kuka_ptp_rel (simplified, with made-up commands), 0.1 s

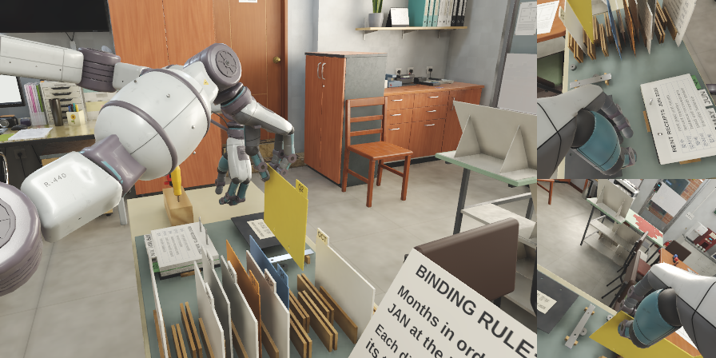R joints 67 0 -53 80 25 -84 36, 768 212 1072, 1 -1 -100, 94 34 1, 0, tips 22 49 152, 34 66 154, 9 66 154. L joints 77 58 -80 79 93 -78 -32, 637 441 931, -43 29 -85, -47 73 49, 18, tips 21 -39 153, 30 -77 154, 6 -77 155. Torso joints 559. Base. Camera 751 -590 1351, 2 94 -34, 100 -2 -2

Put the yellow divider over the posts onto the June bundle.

R: PTP_REL {A1 0.15, A2 -0.23, A3 -0.35, A4 2.10, A5 -0.84, A6 -0.80, A7 1.42}
L: PTP_REL {A1 -0.12, A2 -0.07, A3 -0.06, A4 -0.10, A5 0.01, A6 0.04, A7 -0.04}
